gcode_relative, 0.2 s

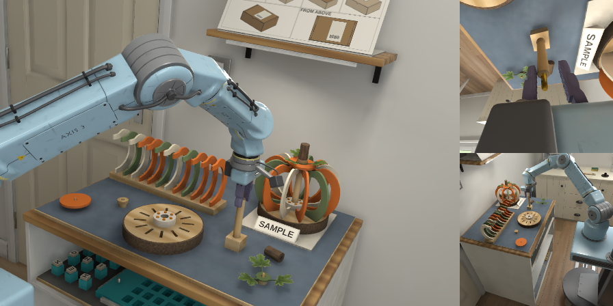R 621 -277 143, 0 0 -100, 100 0 0, 32. Base. Camera -264 -664 610, 85 41 -34, 47 -87 12

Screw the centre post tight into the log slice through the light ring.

G91 G1 X1.3 Y-0.4 Z-10.8
